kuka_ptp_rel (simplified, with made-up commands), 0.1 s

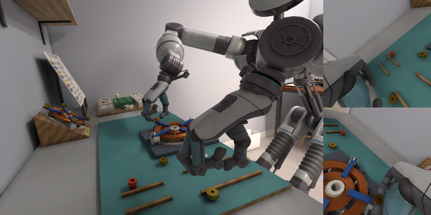R joints 151 40 -128 119 61 -50 77, 717 -95 69, -1 -2 -100, 97 24 -1, 13, tips 24 34 133, 26 82 135, 9 53 87. L joints 145 70 -117 112 72 -51 40, 737 357 89, 0 0 -100, -99 16 0, 19, tips 24 -31 133, 25 -86 135, 9 -54 93. Torso joints 362. Base. Camera 923 626 313, -30 -92 -25, -94 33 -9

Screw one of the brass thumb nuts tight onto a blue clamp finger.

R: PTP_REL {A1 1.30, A2 -0.29, A3 -2.07, A4 -1.03, A5 4.20, A6 4.88, A7 -8.21}
R: GRIP(12.8)
L: PTP_REL {A1 -0.02, A2 0.06, A3 -0.02, A4 0.02, A5 -0.02, A6 0.04, A7 -0.01}
L: GRIP(19.4)
